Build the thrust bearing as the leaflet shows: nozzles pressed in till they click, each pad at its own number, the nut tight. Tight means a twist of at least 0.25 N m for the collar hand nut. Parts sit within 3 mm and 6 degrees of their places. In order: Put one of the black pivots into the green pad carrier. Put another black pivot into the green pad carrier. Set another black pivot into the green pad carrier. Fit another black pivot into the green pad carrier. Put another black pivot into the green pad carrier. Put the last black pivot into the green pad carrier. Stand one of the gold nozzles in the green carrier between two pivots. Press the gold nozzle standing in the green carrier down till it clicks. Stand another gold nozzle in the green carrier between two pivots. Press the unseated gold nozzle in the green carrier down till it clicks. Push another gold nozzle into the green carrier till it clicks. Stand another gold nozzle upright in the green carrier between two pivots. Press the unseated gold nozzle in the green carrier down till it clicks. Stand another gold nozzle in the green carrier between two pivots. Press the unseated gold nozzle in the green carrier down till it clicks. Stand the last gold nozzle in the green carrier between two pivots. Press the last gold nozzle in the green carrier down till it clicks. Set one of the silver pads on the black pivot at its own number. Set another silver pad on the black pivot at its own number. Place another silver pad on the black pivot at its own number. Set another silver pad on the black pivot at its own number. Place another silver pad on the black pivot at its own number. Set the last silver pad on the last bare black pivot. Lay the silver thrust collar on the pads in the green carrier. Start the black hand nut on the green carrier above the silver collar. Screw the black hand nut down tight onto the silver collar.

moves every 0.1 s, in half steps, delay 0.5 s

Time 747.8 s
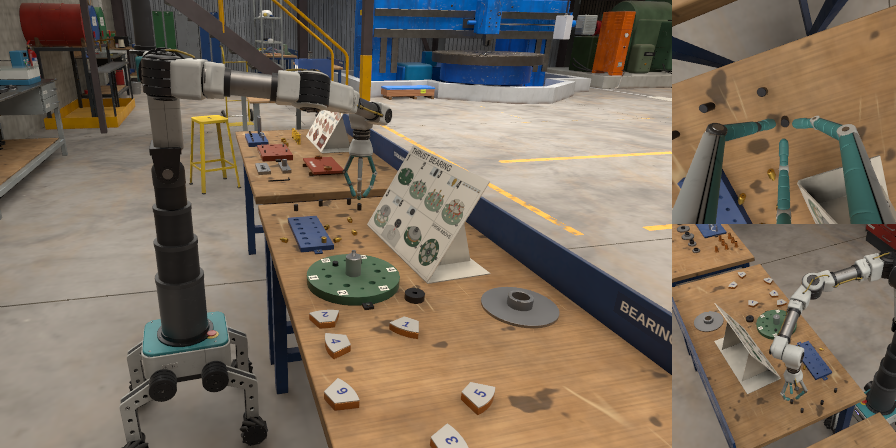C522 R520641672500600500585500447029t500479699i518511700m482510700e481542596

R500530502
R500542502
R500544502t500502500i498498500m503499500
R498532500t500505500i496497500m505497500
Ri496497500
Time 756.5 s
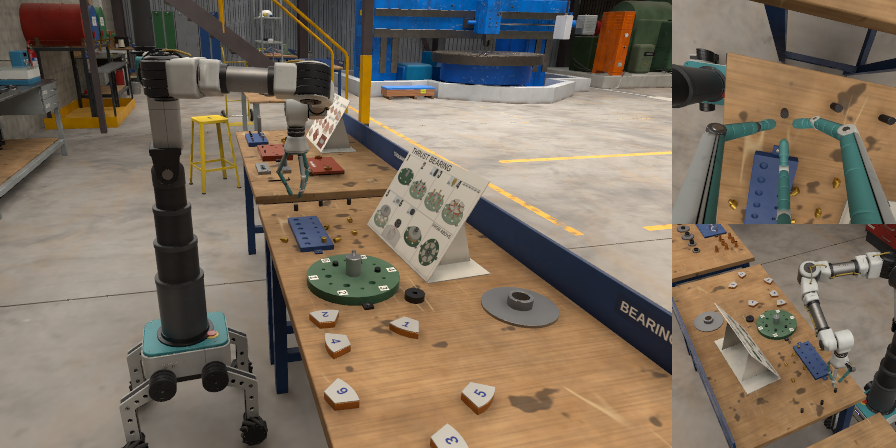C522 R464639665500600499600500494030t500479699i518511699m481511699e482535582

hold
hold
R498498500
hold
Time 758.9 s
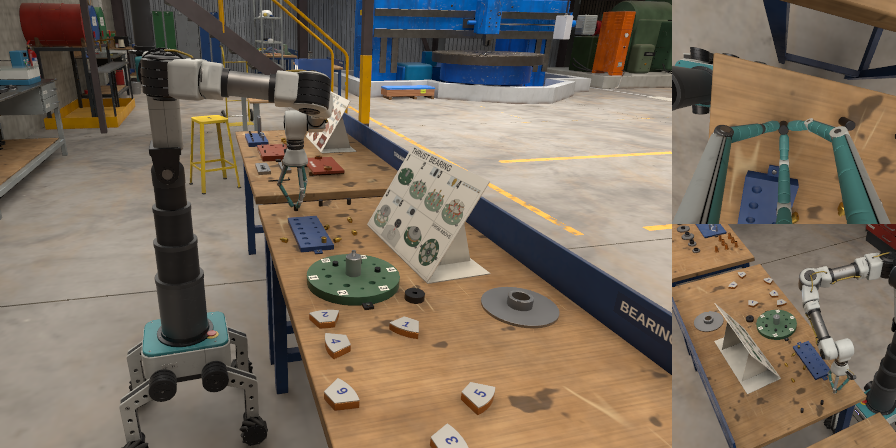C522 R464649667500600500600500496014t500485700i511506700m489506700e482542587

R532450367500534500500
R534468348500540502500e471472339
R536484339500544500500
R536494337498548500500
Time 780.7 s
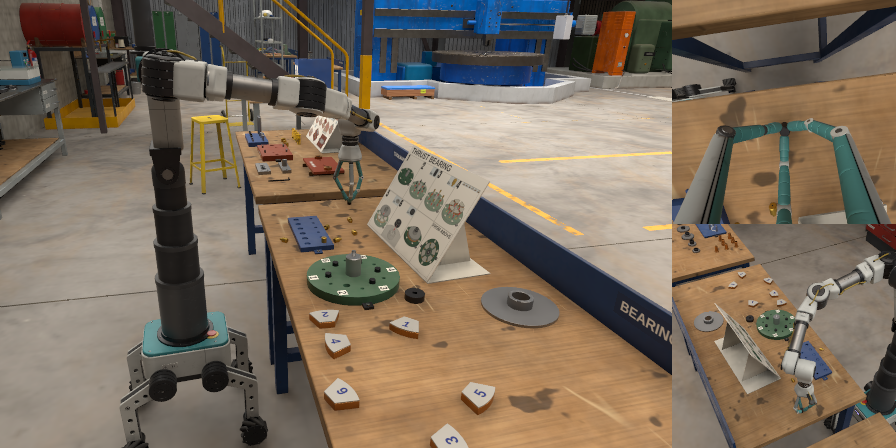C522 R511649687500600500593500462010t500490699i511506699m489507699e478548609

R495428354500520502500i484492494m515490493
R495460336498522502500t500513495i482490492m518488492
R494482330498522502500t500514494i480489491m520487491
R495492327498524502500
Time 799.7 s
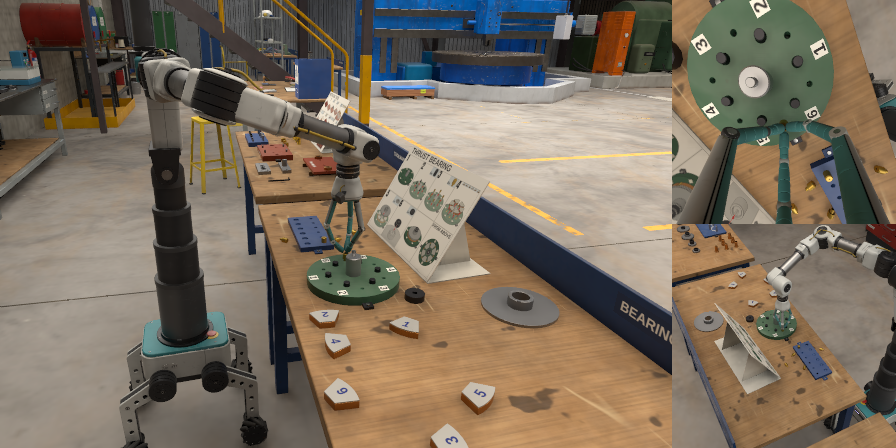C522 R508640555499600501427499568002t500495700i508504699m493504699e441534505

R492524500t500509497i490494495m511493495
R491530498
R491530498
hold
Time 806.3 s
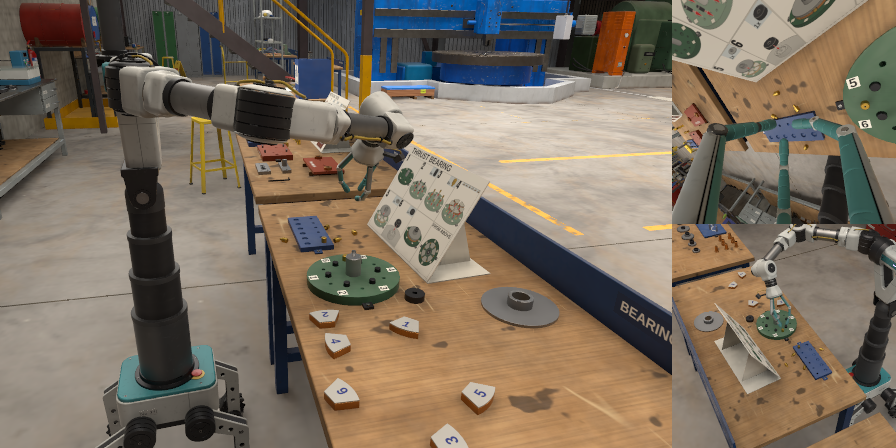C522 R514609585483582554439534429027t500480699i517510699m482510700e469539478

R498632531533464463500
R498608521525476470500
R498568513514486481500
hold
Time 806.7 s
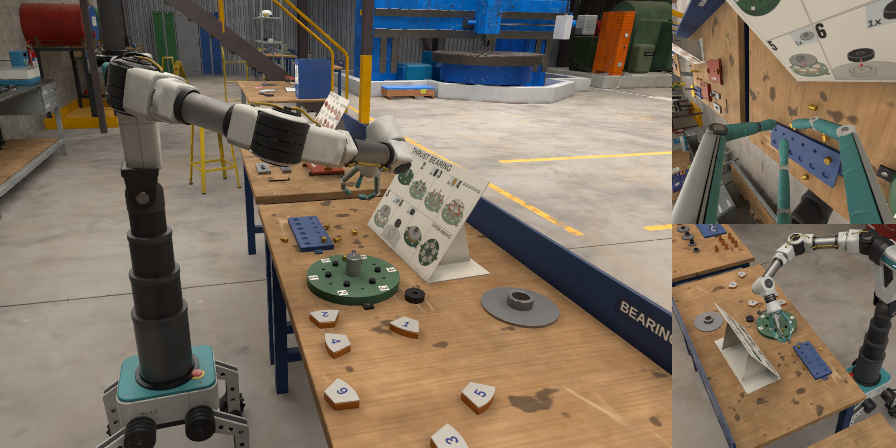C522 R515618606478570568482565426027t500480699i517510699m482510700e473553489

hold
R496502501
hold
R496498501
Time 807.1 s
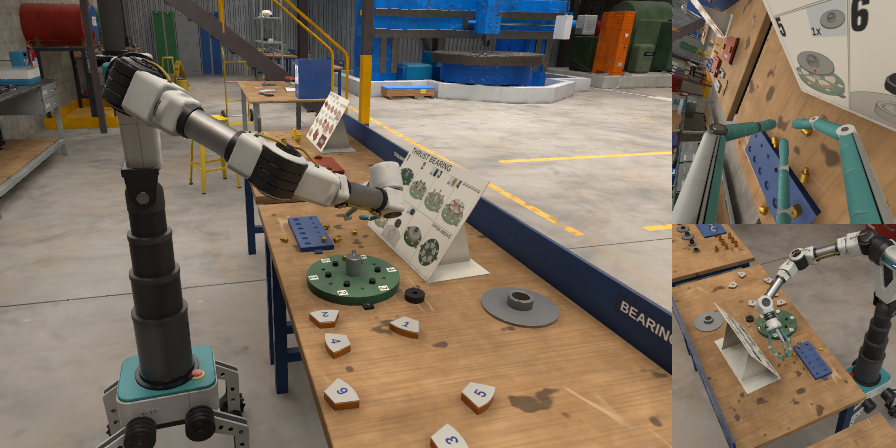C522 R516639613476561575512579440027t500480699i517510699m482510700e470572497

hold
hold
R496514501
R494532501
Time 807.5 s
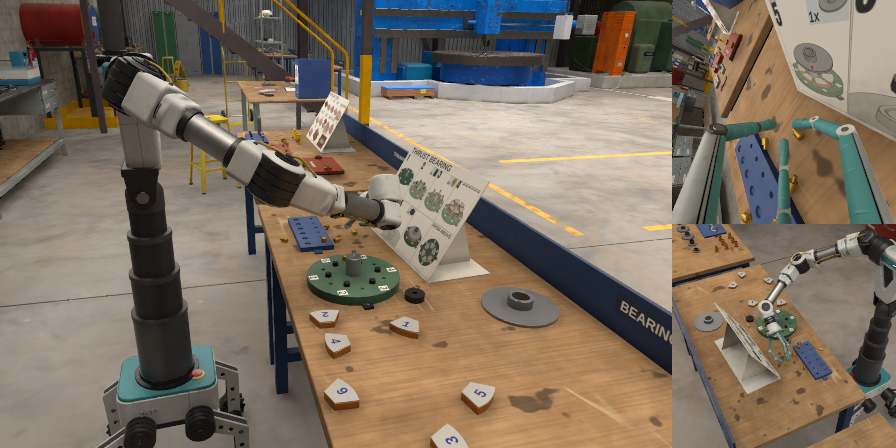C522 R516643613477560577518580443027t500480699i517510699m482510700e469575499

R494546501
R496548501500502500500
R496536501
Rt500502500i498498500m503498500
Rt500504500i496497500m505497500
Rm505498500
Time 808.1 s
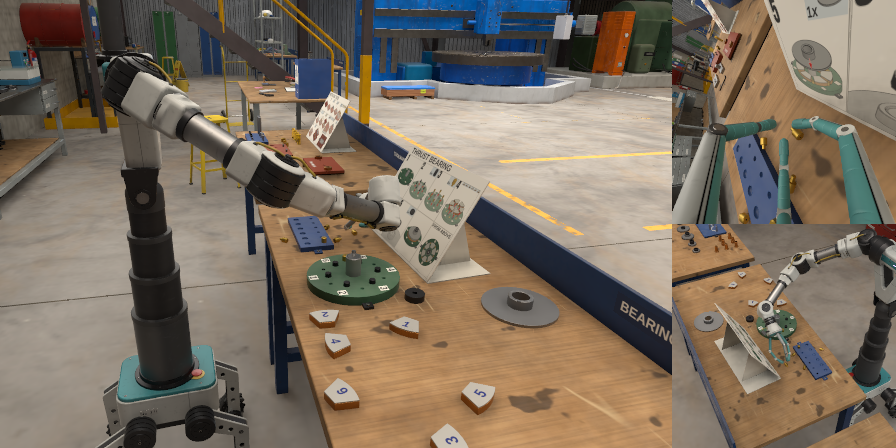C522 R515645613477560577518580443027t500480699i517510699m482510700e469576499

R498500500t500504500i496499500m505499500
Rt500504500i496499500m505498500
Rt500504500i500501500m501501500
Rt500504500
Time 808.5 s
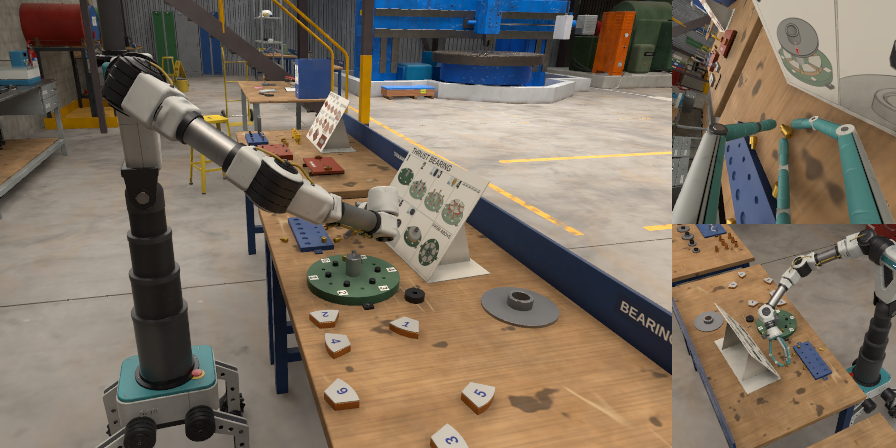C522 R515651613477560577517580443026t500480699i517509699m483509700e468579501

Rt500504500i500502500
Rt500504500
Rt500502499i494498499m506498498
Rt500506497i489495496m512494495
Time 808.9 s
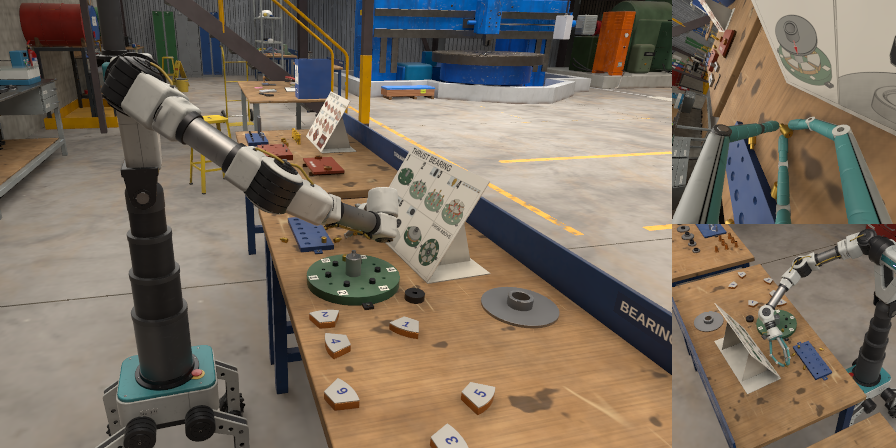C522 R515652613477560577517580443016t500486699i514506699m487506700e468580501

Rt500506497i488494496m513493496
Ri489495496m511495496
hold
Ri489496496
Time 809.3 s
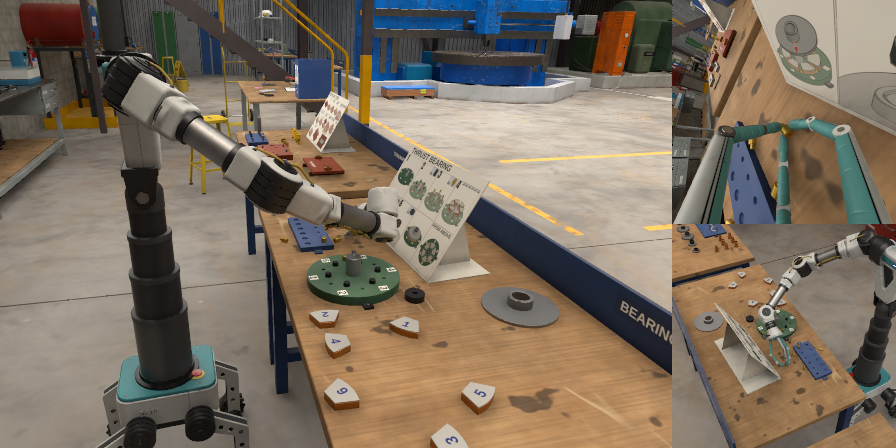C522 R515652613477560577517580443014t500490700i514507699m487506700e468580501

R498498500
hold
hold
R498472490498496488500
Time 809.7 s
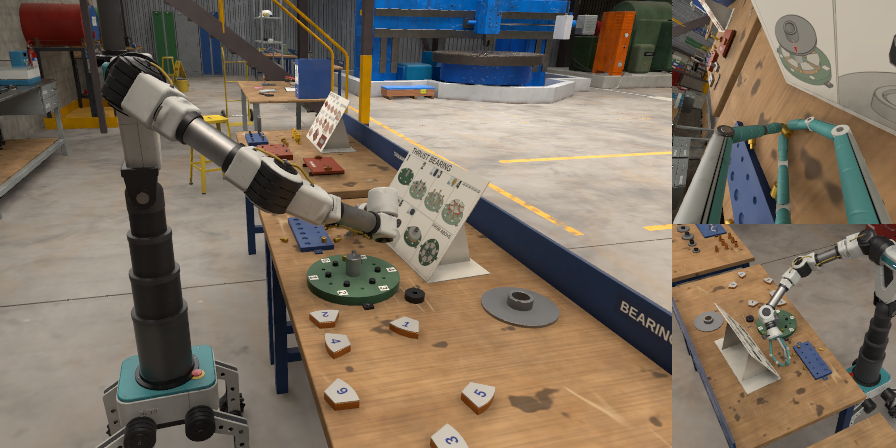C522 R515652613477560577517580443011t500490698i513505699m489505699e468580501

R499444478495492476500e507454454
R501420455490482453500
R500416433486474433500
R503430418482466422500
R504450409477460417500
R504470409473456418500m512497496
R504480411469454419500
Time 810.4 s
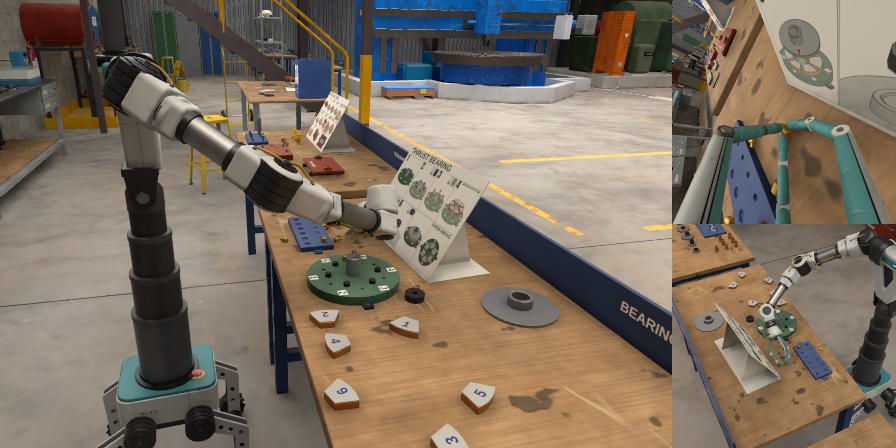C522 R515649612479561576522579442011t500491698i513506699m489505699e468577498

R505488413464450422500
R505490415460450425500t500504499i488496496
R505494415455448428500
R505496415451446430500m511497496
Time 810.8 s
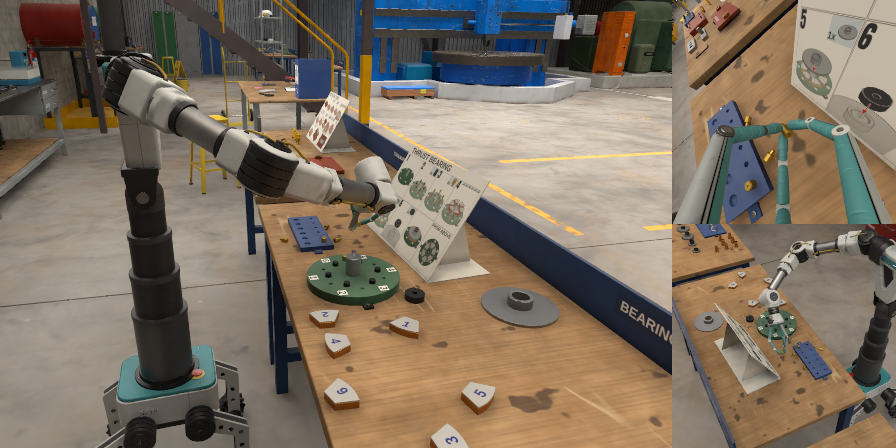C522 R517639600493573568557559443011t500491698i513506699m489505699e467564484

R505496413446446436500e485452468
R506498409442446438500
R509502402437446443500m512497496
R509508396437448450500
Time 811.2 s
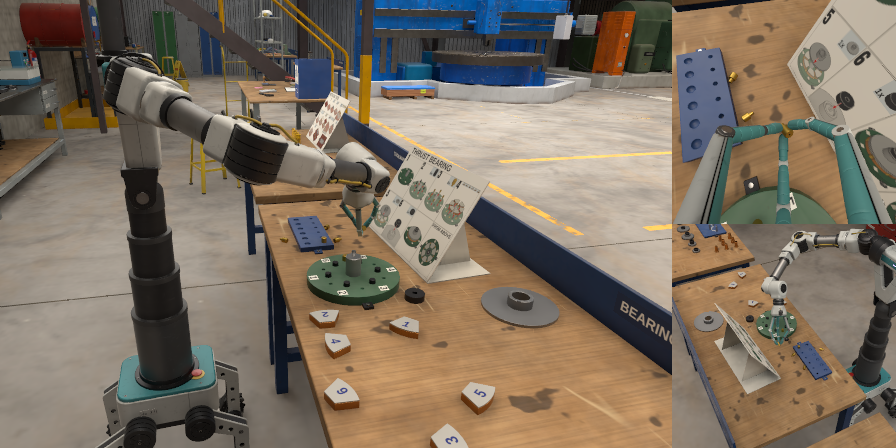C522 R519638585512583554588517455011t500491698i513506699m489505699e463555474

R509514402444454458500
R509518416455464468500
R505516444470478482500
hold
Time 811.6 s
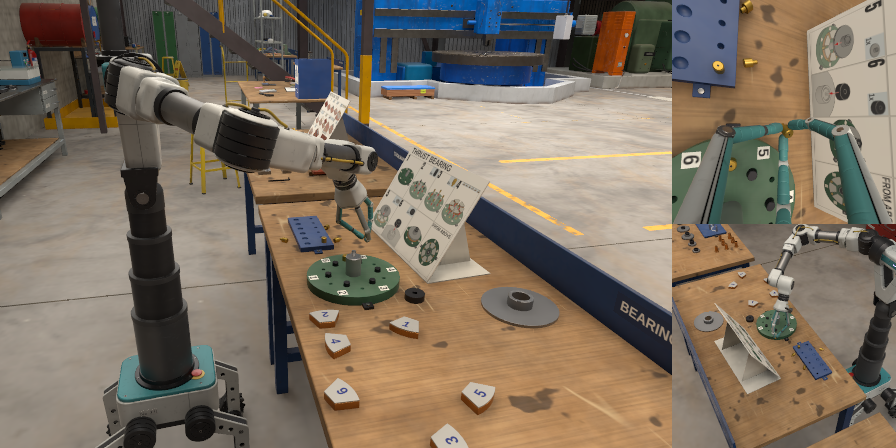C522 R522638570530588537595474483011t500491698i513506699m489505699e461547468

hold
hold
hold
R498506498499500496500
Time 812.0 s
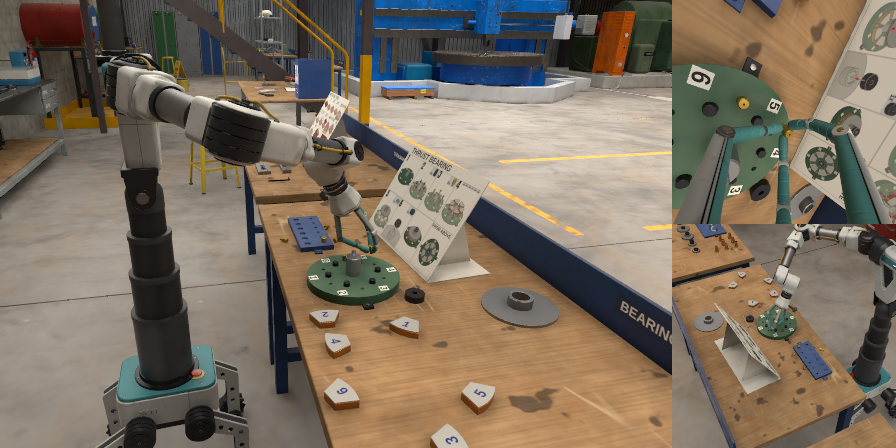C522 R524640553545587520585452519011t500491698i513506699m489505699e457544464

R497514496499500494500
R497522496499500494500i488497496
R498524498
R498518502
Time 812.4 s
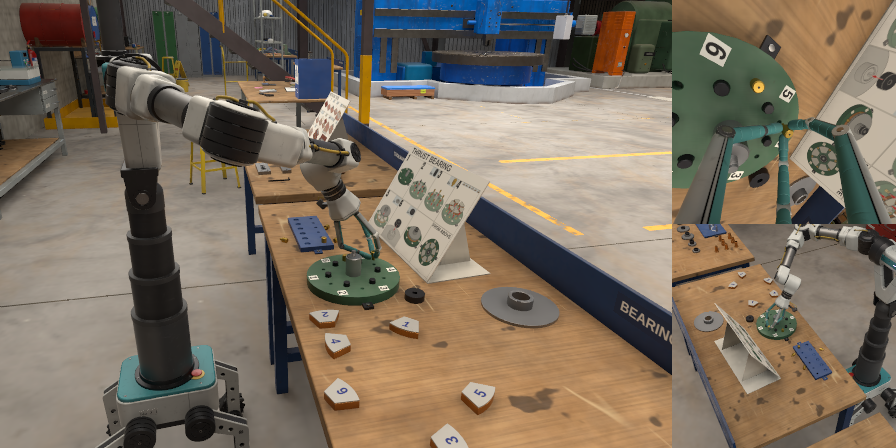C522 R525642549547587516582450527011t500491698i513506699m489505699e457544463

Rt500503499m512498496
Rt500504498i490495496m511495496
Rt500504499
R498502500t500503499i490494496
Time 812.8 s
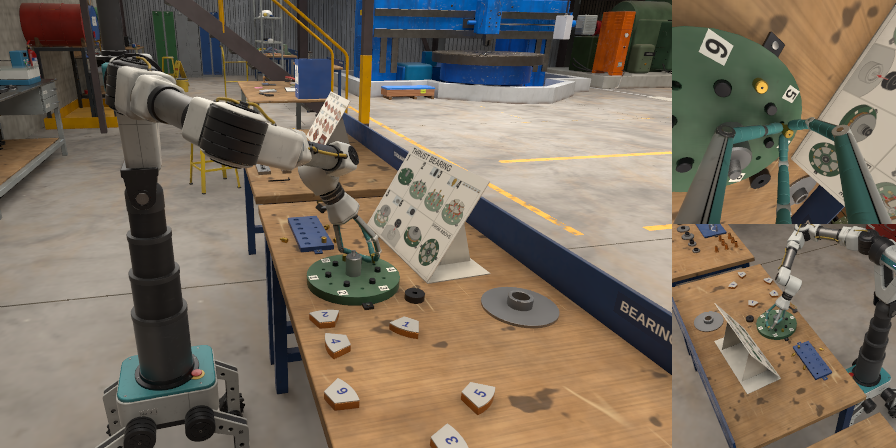C522 R525644548549586515581448527011t500491698i513506699m489505699e457545463

Ri489494496
Rt500505499i487493496m513493495
R498508500t500507498i485492495m516492494
R498514500i484492494
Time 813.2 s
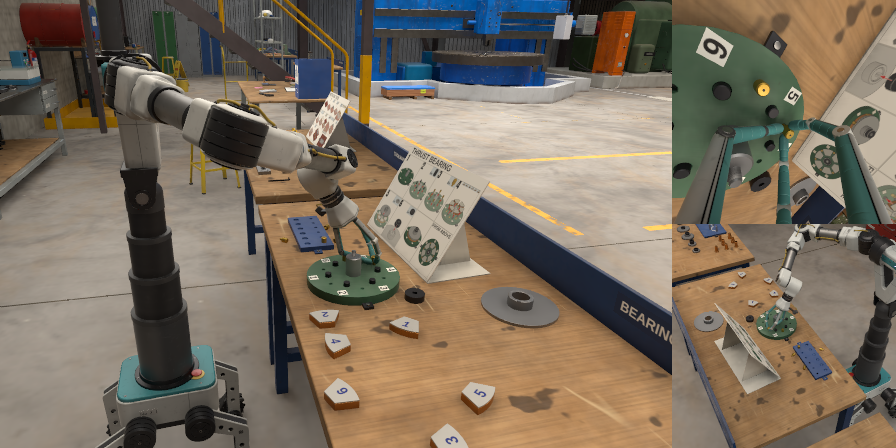C522 R525645549550585515581448527010t500493697i513507699m489506699e457546464

R498516500i484493494
Rm517491493
Rt500504499i483493494m516494494
hold
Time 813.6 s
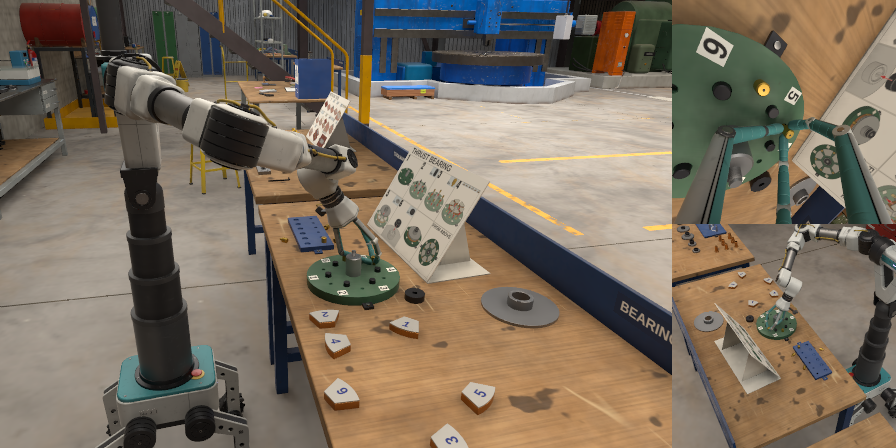C522 R525645549550585515581448527010t500493698i513506699m489505699e457546464

Rm516497494
hold
Rt500502499i487495496m513498496
R500500500500500500500t500501500i496498499m504499499
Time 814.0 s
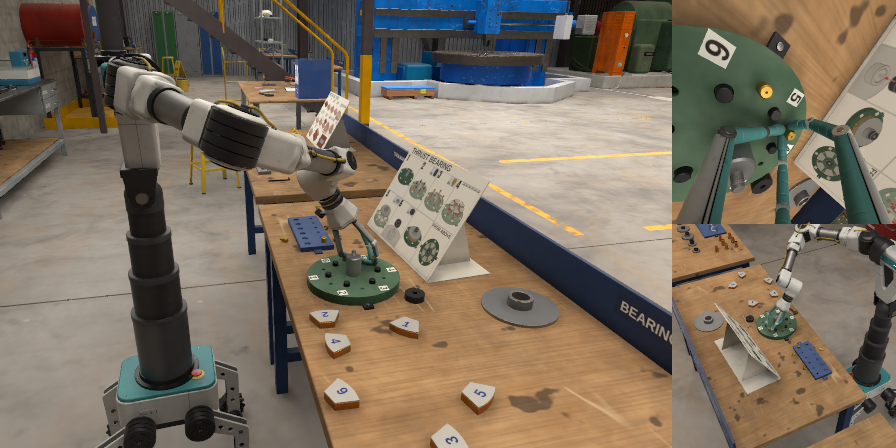C522 R525647549550585515581448527006t500495697i512506698m490503698e457546464

R498496500t500499500i501500500m499500500
Rt500498500i501501500
Rt500497500i501501500m498501500
R503492504496500511500i501501500
R507488505491500524500t500491501i504504500m495504500
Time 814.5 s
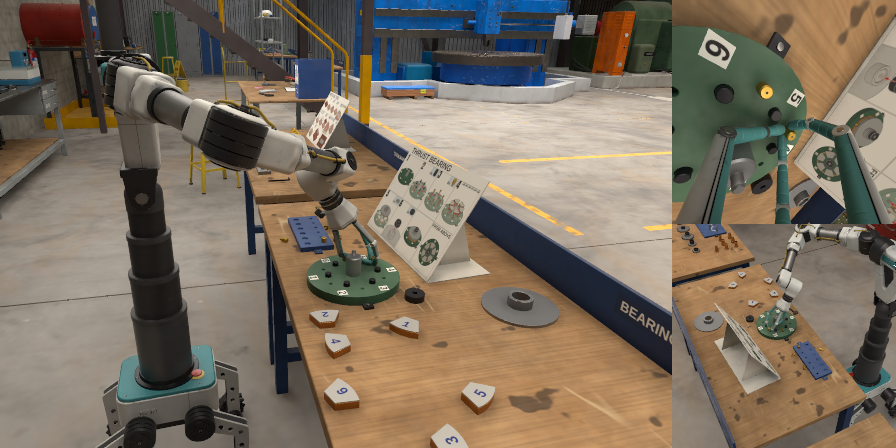C522 R525647549550585515581448527006t500495696i513506699m490503698e457546464

R514484507486500540500t500484503i507506500m493506501
R516482509484500550500t500485503m494506501
R517478511485500554500t500486504i502502501m497504501
R515472511485500556500t500488503i499500500e554488573
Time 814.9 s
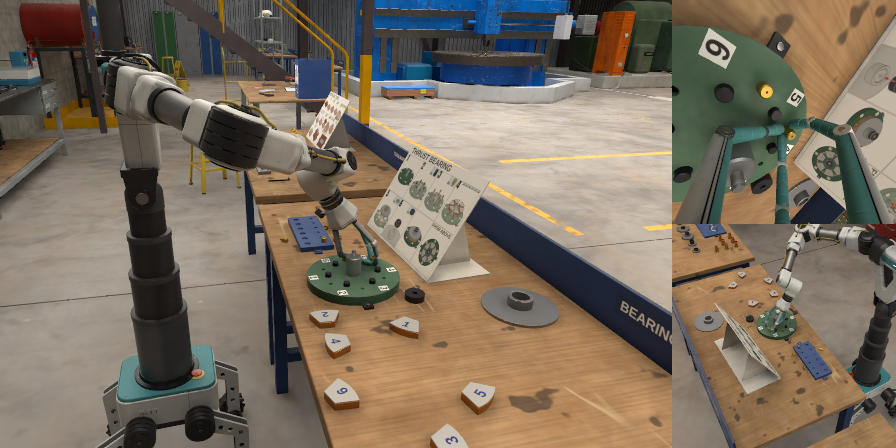C522 R525647548550585515581448527010t500494696i515506699m488503698e457546463

R515464511486500552500t500492502i498499500
R512460510486500544500t500501500m500501500
R508468509492500528500t500505499
R501480506495500515500
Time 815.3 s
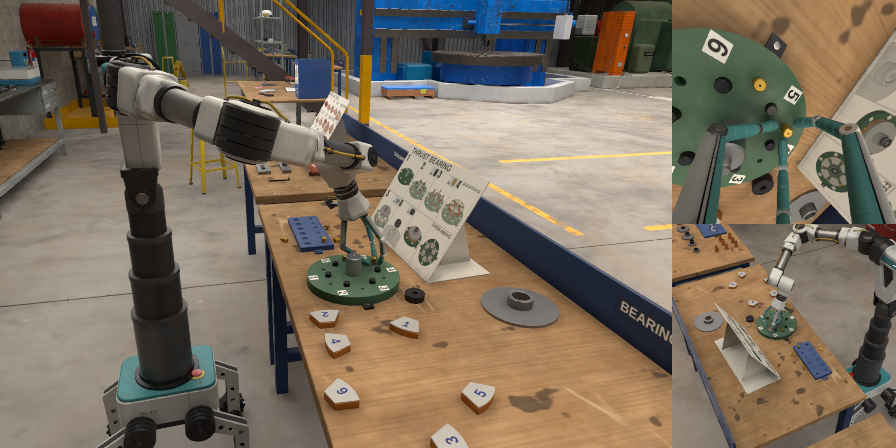C522 R526645549532594509590467530030t500481698i521512699m481509699e462545469

hold
Rt500501500
R498496500
hold
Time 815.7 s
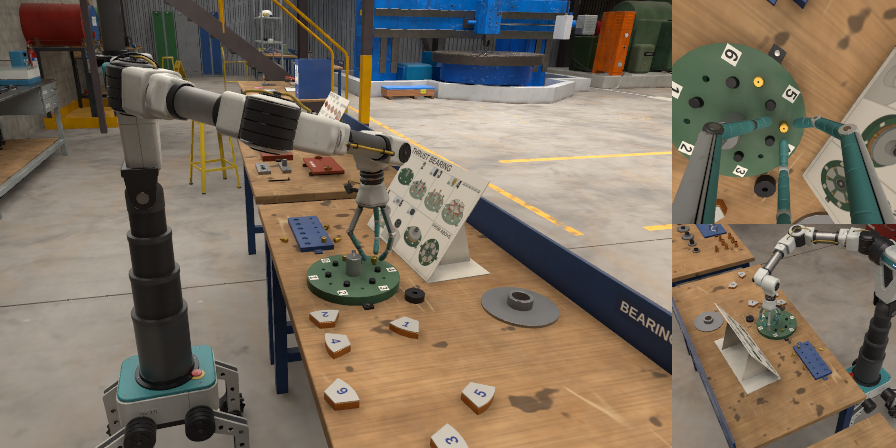C522 R527641549505600501595495531034t500473700i520511699m481511700e470543480

Rt500503500i498499500m502498500
Rt500505500i496498500m504497500
Rt500505500m504497500
Rt500505500i496498500m505498500
R496500503500502500500t500505500i496498500m505498500
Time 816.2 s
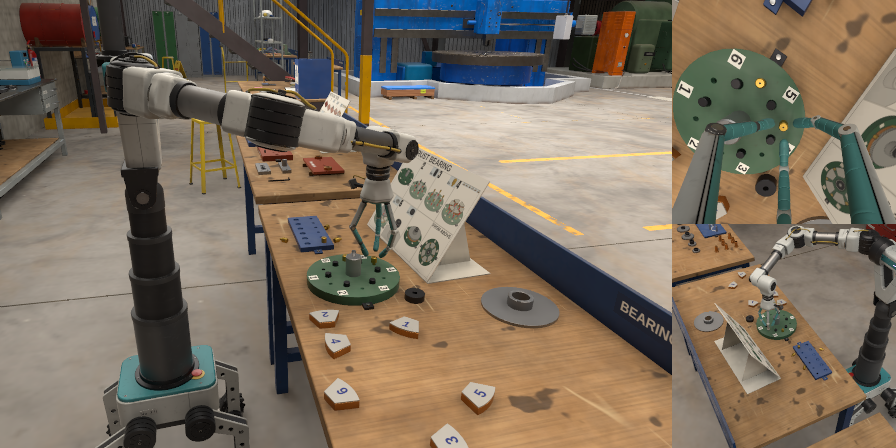C522 R527640550500600500595500531032t500477700i520511699m481511700e472542483

Rt500505500i496498500m505498500
Rt500505500i496498500m504497500
R498500500500502500500t500505500i497498500m504497500
Rt500505500i497498500m504497500
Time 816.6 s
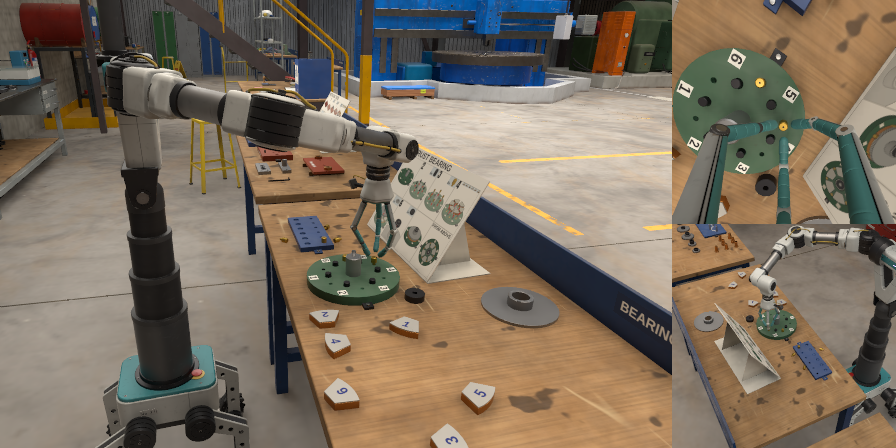C522 R527640550500600500595500531023t500482700i516509699m485508700e472542483

R498500500500502500500t500505500i497498500m504498500
Rt500505500i497498500m505498500
R496500503t500505500i497498500m504498500
R496500503500502500500i496498501
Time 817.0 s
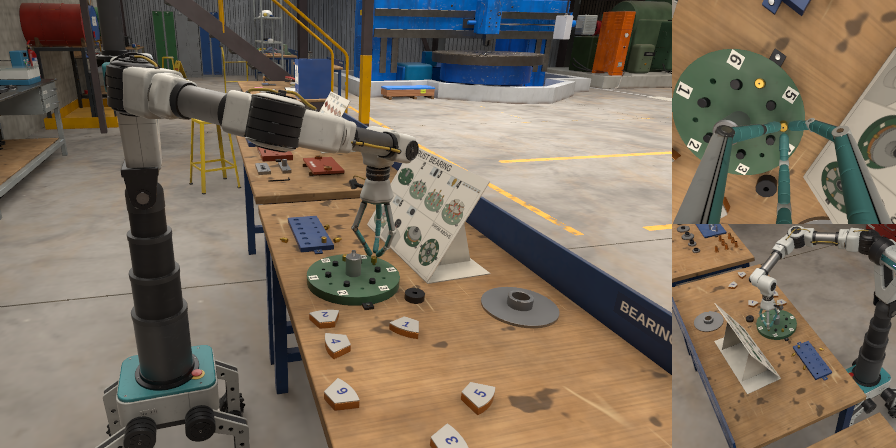C522 R527640550500600500595500530011t500489700i511507699m490506700e472543483

R496504503i496498500
R498506500i495497500
R498512500t500506498i495497498m506495498
R496520499t500509497i492495496m510493496
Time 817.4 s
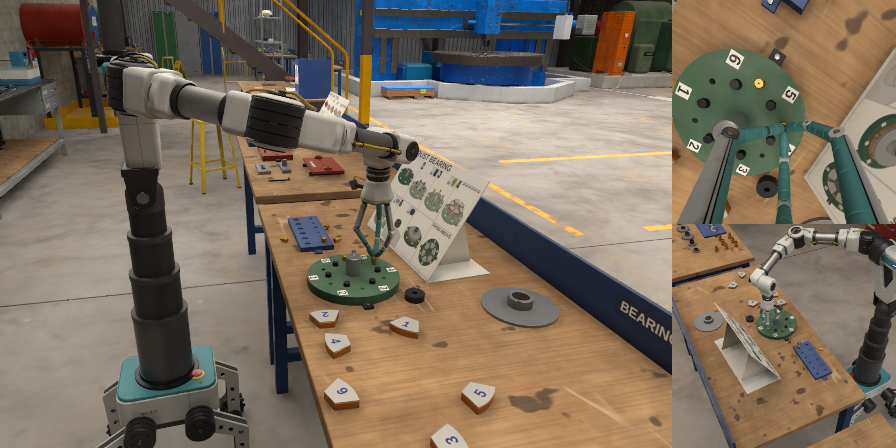C522 R527640550500600500596500529001t500495700i508505699m495504700e472543484

R494526499t500513495i487492493m515490493
R493532497t500515494i484490492m518488491
hold
hold
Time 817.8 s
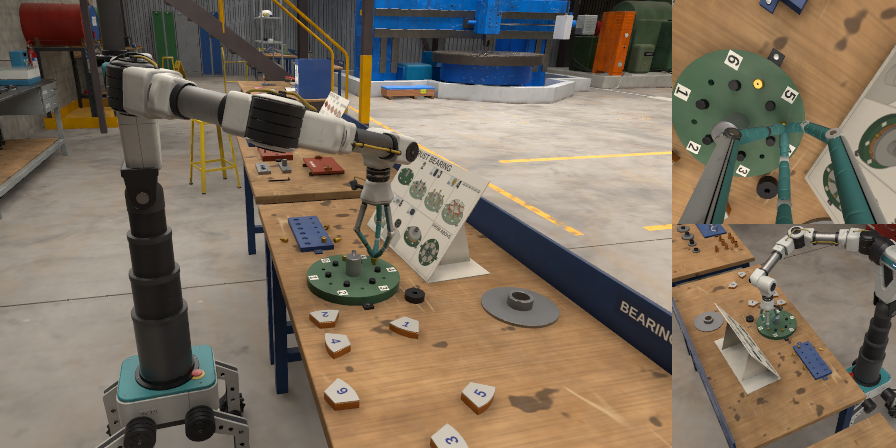C522 R527641550500600500596500529000t500495701i506504701m495504700e472543484

hold
R493496504t500513495i485491493m517489493
R484472511498498500500t500506496i492495495m509493495
R461454539500494500500t500492499i504502499m496501499
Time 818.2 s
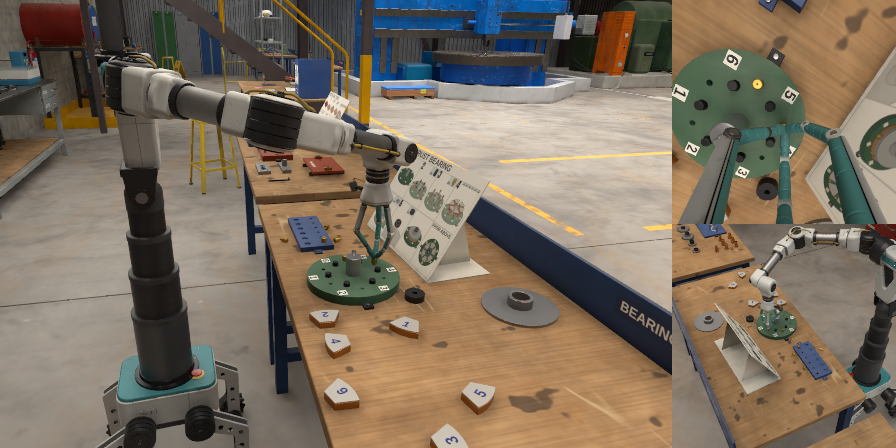C522 R527642550501600500596499528000t500497699i505504699m496504699e472544484

R436440568500490500500t500483500i512507500m487506500
R413450593500488500500t500484501i513507501m486507501
R402468610500484500500m489506501
R395486617500482500500e525494550
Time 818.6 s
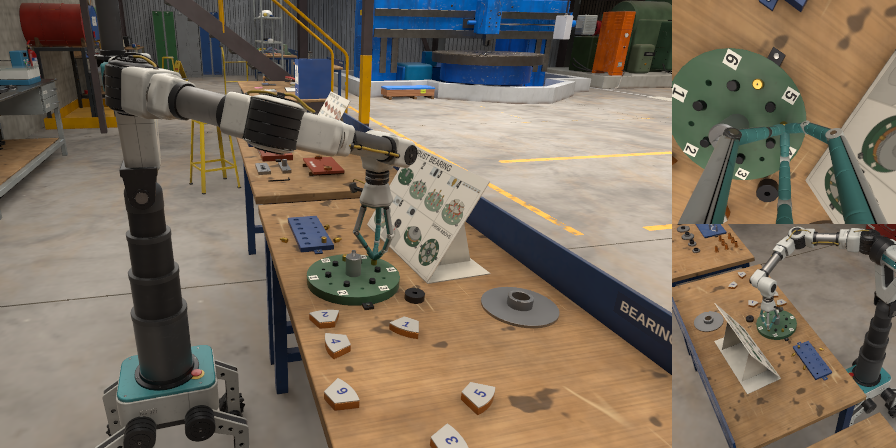C522 R527642550500600500596500529000t500497699i505504699m496504699e472544484

R394496620500482500500i501501500
R395506615500482500500
R402516610500484500500
R417526591500488500500
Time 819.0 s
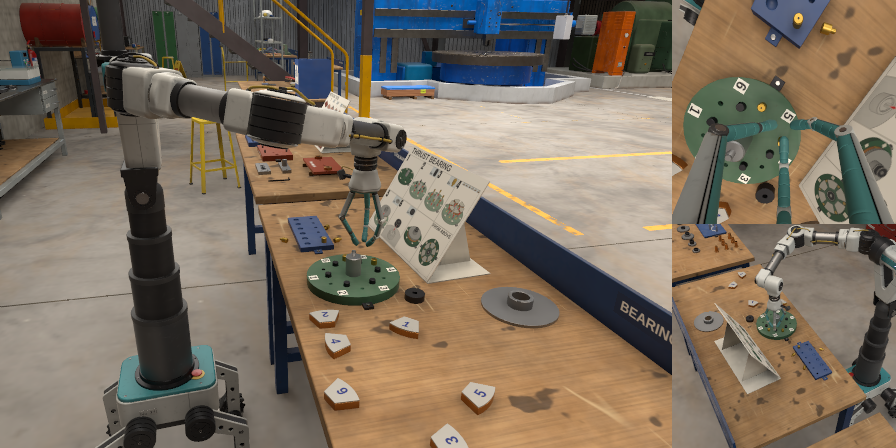C522 R518635560500600500594500533026t500480699i517510699m484509700e473541485

R435530571500492502500
R458522543
R478512523
hold
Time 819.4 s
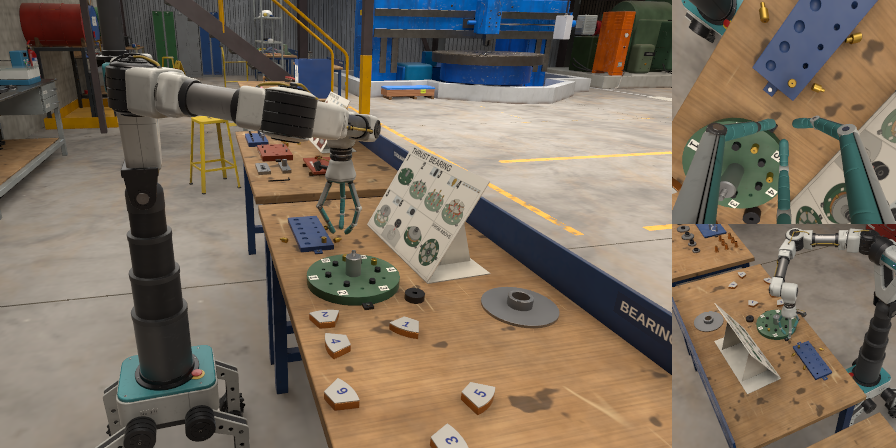C522 R502635578501600500591499542030t500479699i519511699m481511700e477541494

R495500503
hold
hold
R496514503
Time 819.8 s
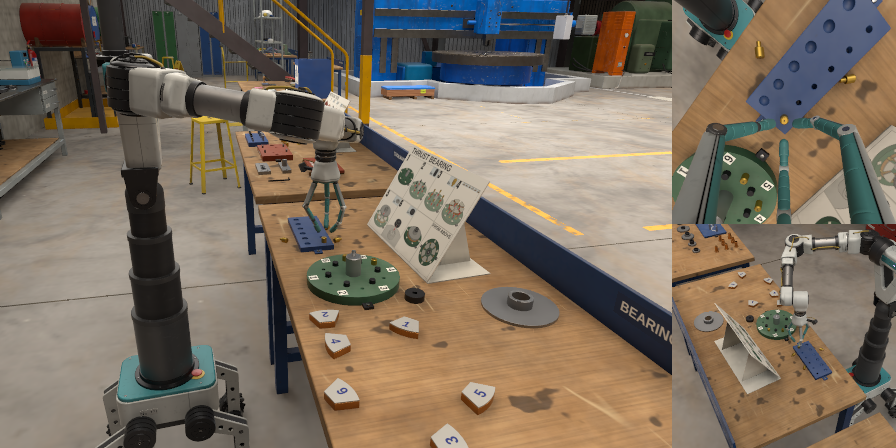C522 R492639589500600500589500546030t500479699i519511699m481511700e480544503

R496530503
R496544503
R498544500t500502500i498499500m502499500
R498532500t500505500i496498500m504498500
hold
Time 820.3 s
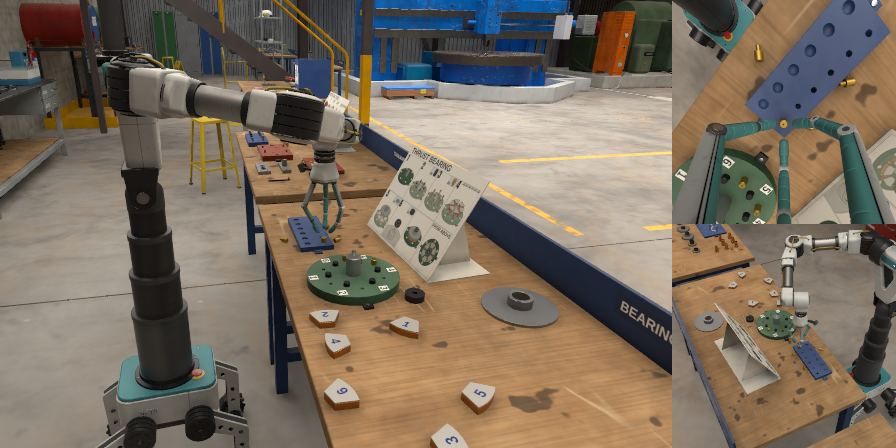C522 R492640589500600500589500546030t500479699i519511699m481511700e480544504

Rt500505500i496498500m504498500
Rt500505500i496498500m504497500
Ri496498500m504497500
Rt500505500i496498500m504497500
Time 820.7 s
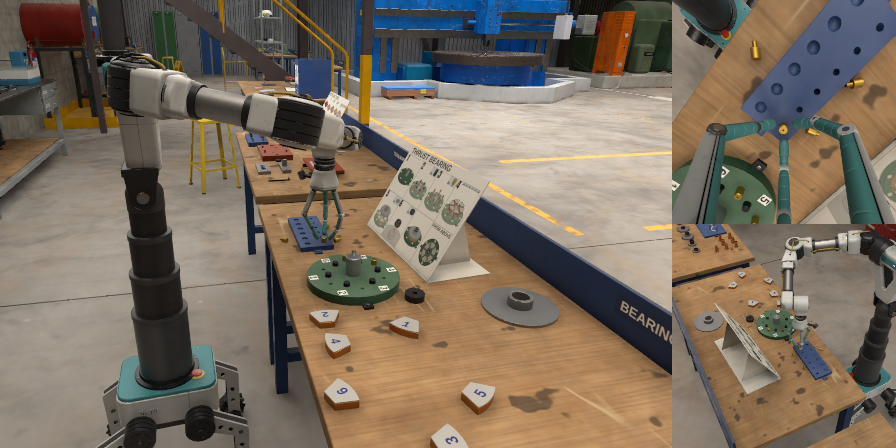C522 R492646589500600500589500546028t500480699i518510699m482510699e480547505

Rt500499500i496497500m501500500
Rt500499500i496497500
Rt500505498i496497498m506496497
Rt500512496i490495495m514492494
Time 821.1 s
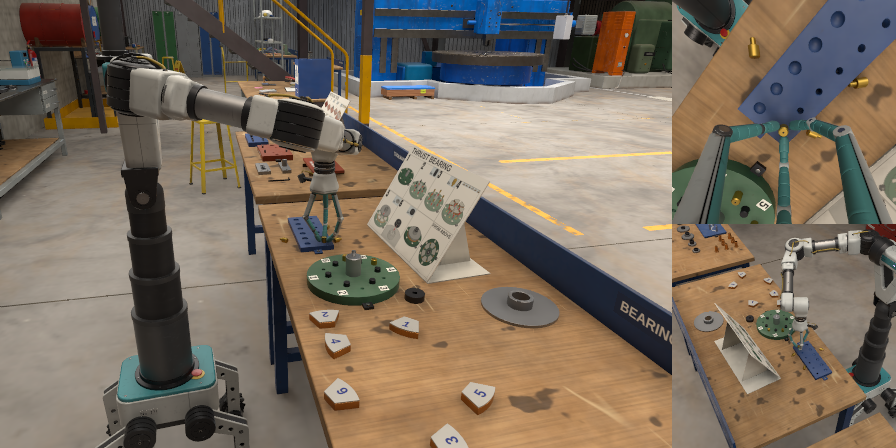C522 R492648589500600500589500546016t500486699i513508699m487507700e480548505

R498494498t500515495i488493494m516490493
R498472488t500513496i487493495m515490494
R498448472500504498500i488492495
R502440430500514498500m514489494
R503446387500524500500
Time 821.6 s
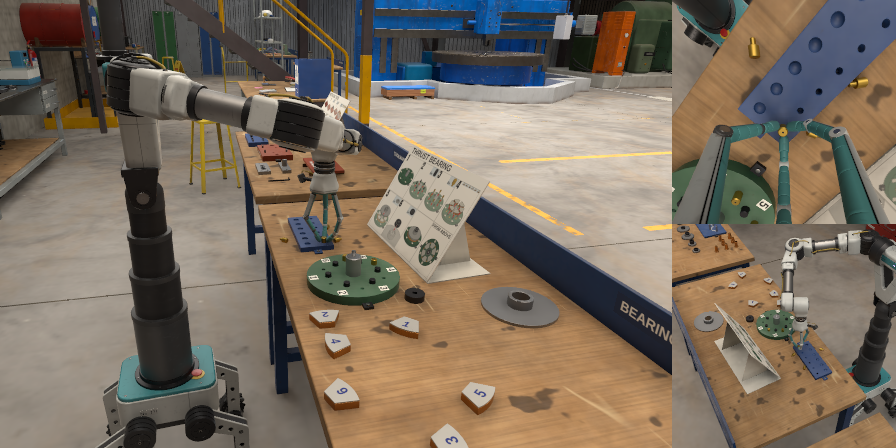C522 R492648589500600500589500546013t500486700i510505700m488507700e480548505

R504464352500532500500e446468366
R503478338500536500500
R503494334500538500500
R502504338498536500500
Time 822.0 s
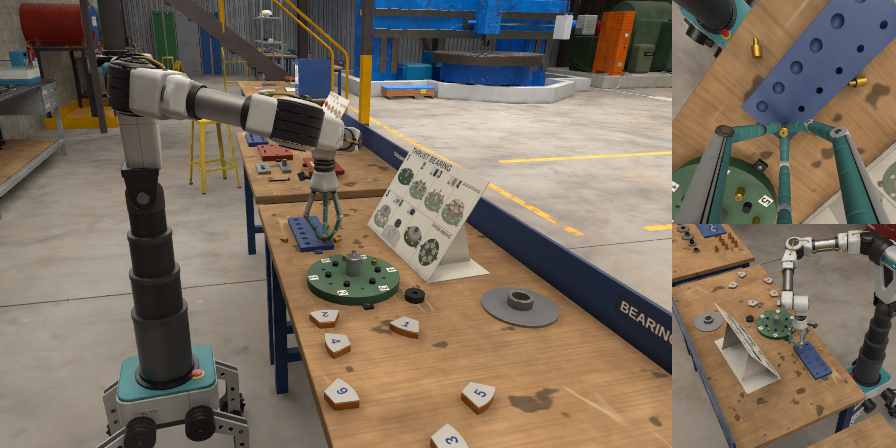C522 R492645588500600500589500546010t500489699i509506699m489507699e480547503

R502512361498530500500
R502514389498520500500
R500512431m514488494
R499506465498506500500
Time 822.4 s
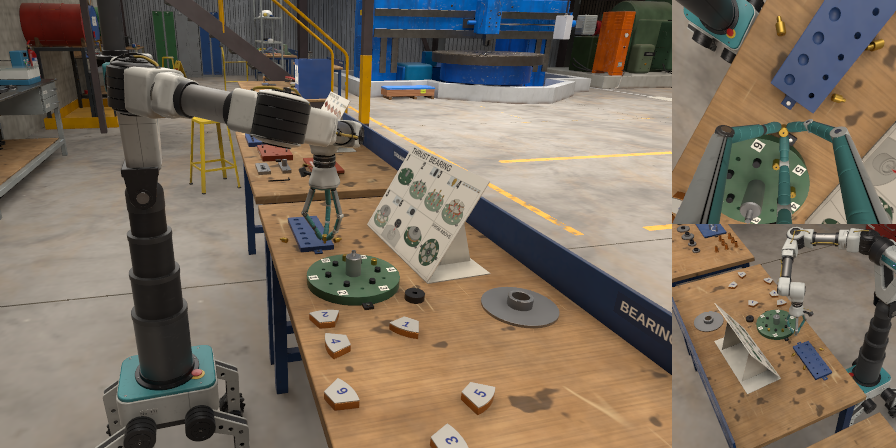C522 R493638568501600501595499533010t500489699i509506699m489507699e473542485

hold
hold
hold
hold
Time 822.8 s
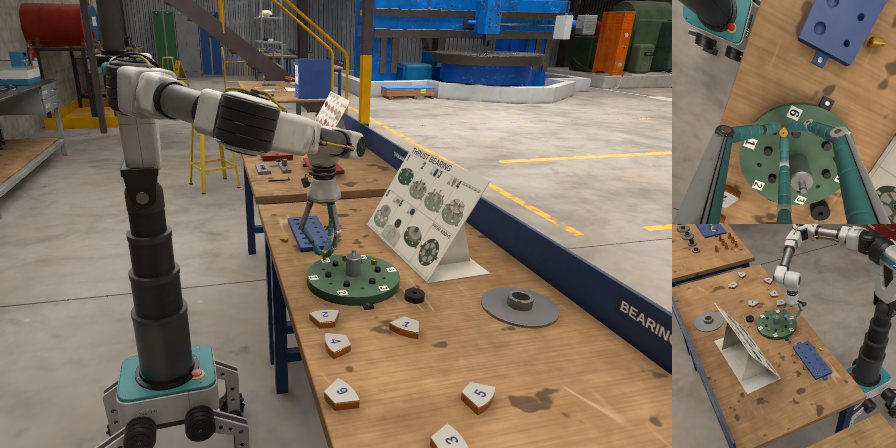C522 R494640545501600500599499516010t500489699i509506699m489507699e460541467

R496508503496500501500t500518493i481488491m521484490
R497520505494500499500t500523490i475485487m527480486
R495526505
R496526503496500501500m528480486
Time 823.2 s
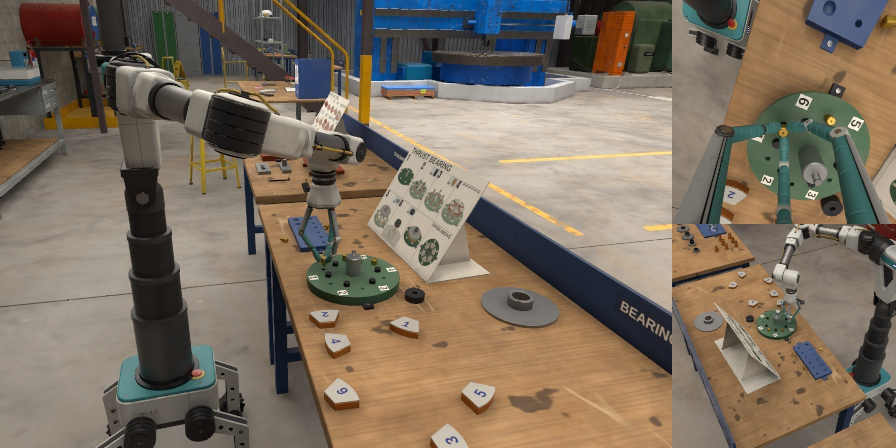C522 R494641541500600500599500513010t500488699i509506699m489507699e458541464

R496524499i476484488
R495524497t500523491i475482487m530479484
R493528497t500526489i471480484m534477481
R493530497t500529487i468478481m538475478
Rt500531486i466477480m539474477
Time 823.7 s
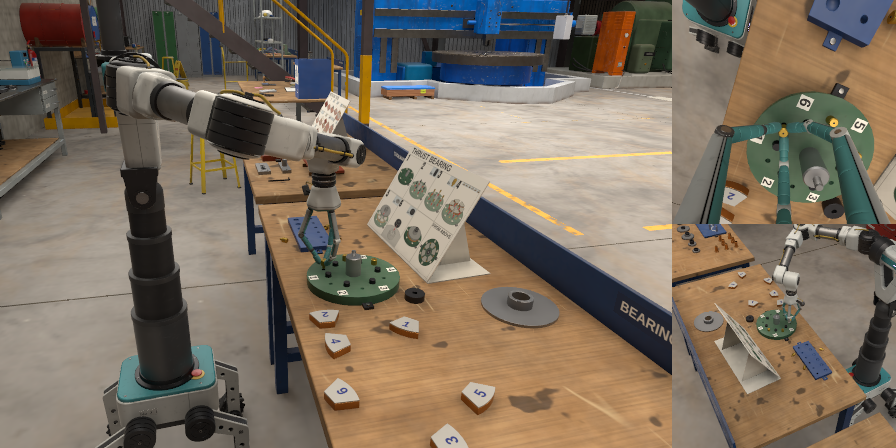C522 R493643541500600498599500513009t500489698i508506698m489506699e459542466

R495522497i465478479m540477477
Rm540477478
hold
hold
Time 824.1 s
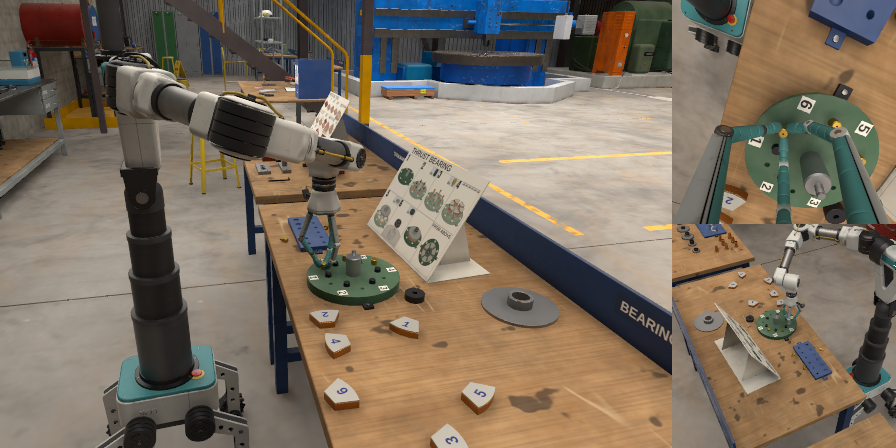C522 R493646541500600497599500513009t500490698i507506698m488506699e460543467

R498506498t500516494i482488492m521488491
R498496500t500500501i500500501m500500501
R500494500t500499500i501500500m499500500
R498490502500500500500i499500500
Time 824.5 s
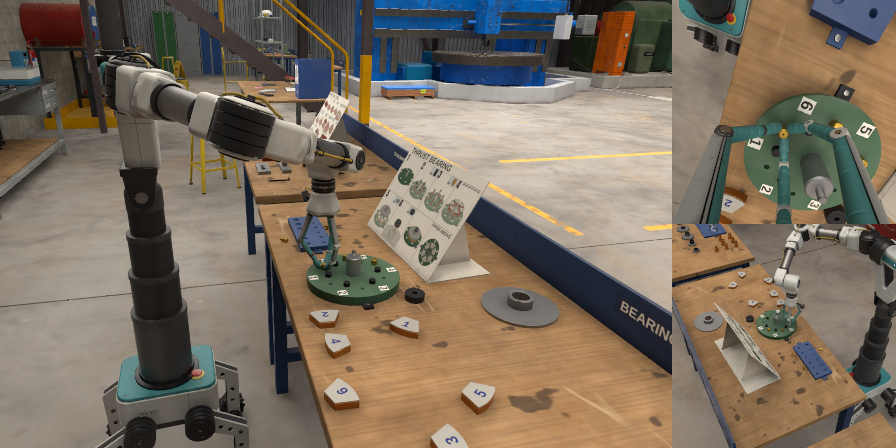C522 R493646541500600497599500513009t500490698i507506697m489506699e460543467

R490470512500506500500t500500499i500500499m500500499
R478446531500514498500t500500499i500500499m499500499e504480501
R455440568502534498500t500492500i508504500m494504500e521482524
R430448604502556498500t500487501i513506501m490506500e539492549
